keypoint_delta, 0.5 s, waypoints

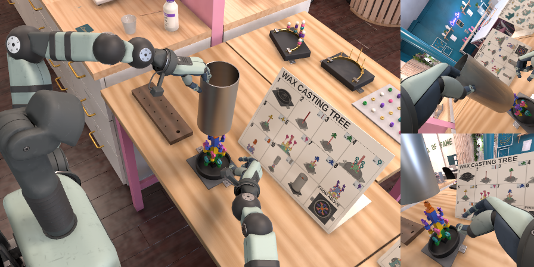R 118 939 694, -46 51 73, 82 -7 57, 11, tips 13 23 104, 13 55 105, 5 37 62, -9 34 55. L 13 731 776, 29 95 9, -91 31 -28, 0, tips 12 -34 104, 18 -43 105, 2 -44 104, -11 -51 101. Base. Camera 1093, 1 76 65, 100 -1 0

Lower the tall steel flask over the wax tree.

R500500500504500502496501497t500500500i500500500m500500500r500500499 L494618493511497505511496504t507467480i498519490m502508495r501504499 B500500500
